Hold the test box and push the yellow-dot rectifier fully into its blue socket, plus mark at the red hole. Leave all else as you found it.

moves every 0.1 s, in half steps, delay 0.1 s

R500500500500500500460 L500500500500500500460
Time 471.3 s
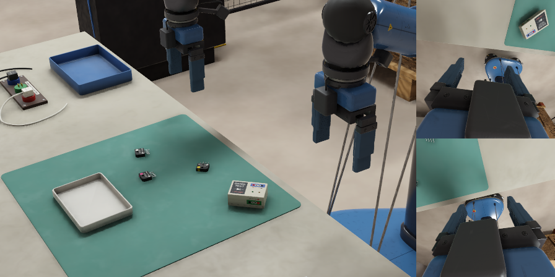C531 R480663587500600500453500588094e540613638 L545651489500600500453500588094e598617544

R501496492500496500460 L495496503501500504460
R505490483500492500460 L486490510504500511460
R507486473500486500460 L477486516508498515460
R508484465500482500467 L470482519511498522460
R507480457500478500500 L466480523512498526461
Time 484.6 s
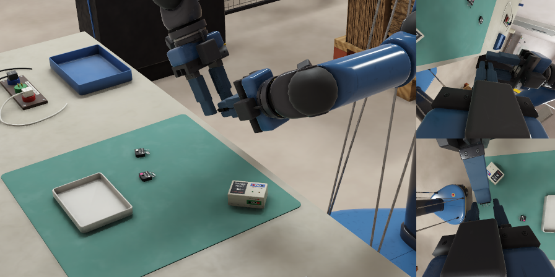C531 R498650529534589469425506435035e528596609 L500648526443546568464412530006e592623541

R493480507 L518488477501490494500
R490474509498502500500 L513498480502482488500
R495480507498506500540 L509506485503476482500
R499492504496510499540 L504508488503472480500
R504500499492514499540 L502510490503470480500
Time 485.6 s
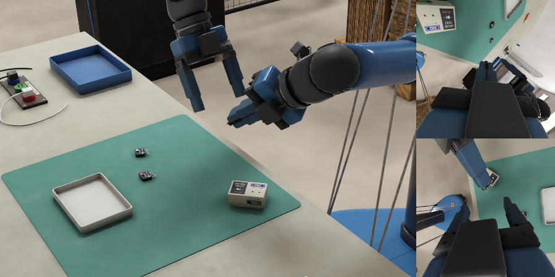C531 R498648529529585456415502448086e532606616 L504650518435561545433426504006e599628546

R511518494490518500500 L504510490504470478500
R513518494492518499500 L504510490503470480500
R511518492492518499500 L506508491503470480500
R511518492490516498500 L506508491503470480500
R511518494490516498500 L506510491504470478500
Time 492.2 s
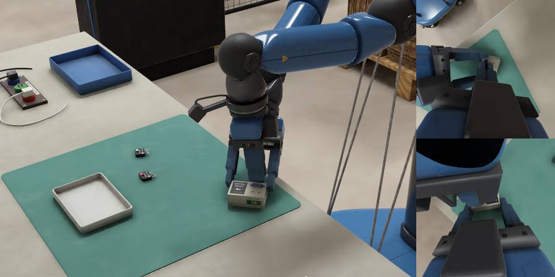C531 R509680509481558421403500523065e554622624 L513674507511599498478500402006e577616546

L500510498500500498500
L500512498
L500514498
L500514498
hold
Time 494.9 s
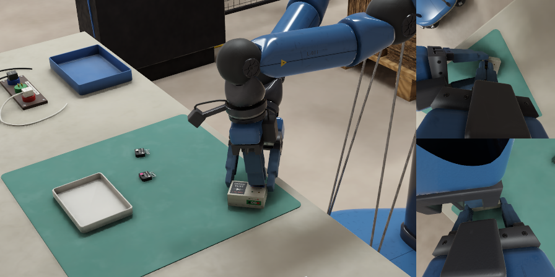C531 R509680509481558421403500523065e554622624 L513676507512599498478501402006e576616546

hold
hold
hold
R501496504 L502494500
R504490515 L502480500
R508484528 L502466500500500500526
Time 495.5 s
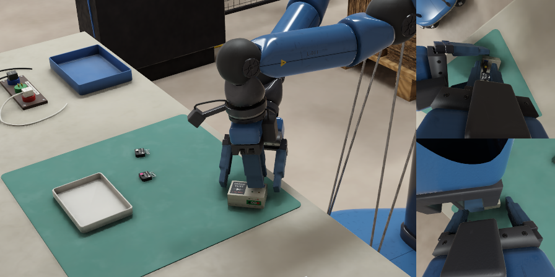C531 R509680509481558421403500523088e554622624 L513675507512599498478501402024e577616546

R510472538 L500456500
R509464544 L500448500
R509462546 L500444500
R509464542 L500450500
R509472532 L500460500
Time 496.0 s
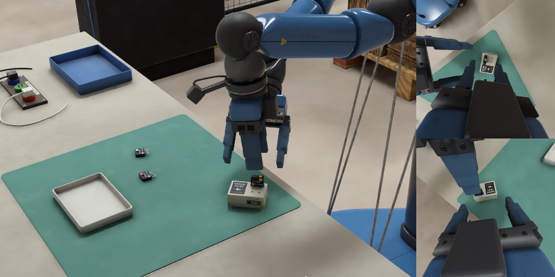C531 R512672520481558421403500523088e559629637 L513663507511599498478501402050e576615546

R507480521 L500472500
R502490511 L502486500
hold
hold
hold
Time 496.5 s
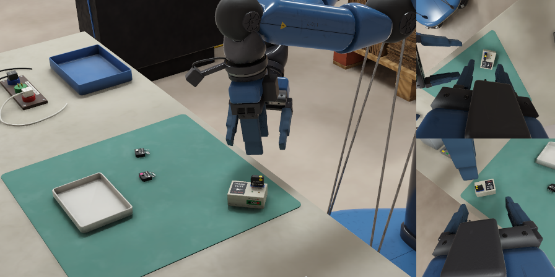C531 R513668525481558421403500523088e562631642 L513656507511599498478501402050e575615545

hold
hold
hold
hold
hold
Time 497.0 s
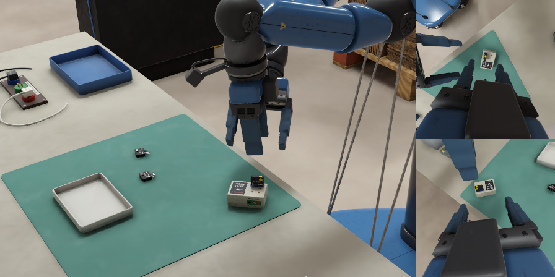C531 R513668525481558421403500523088e562631642 L513656507512599498478501402050e575615545

hold
hold
hold
hold
hold
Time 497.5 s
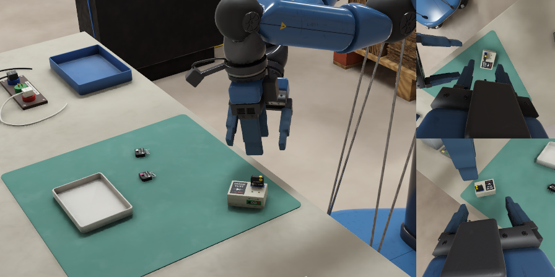C531 R513668525481558421403500523088e562631642 L513656507512599498478501402050e575615545

done
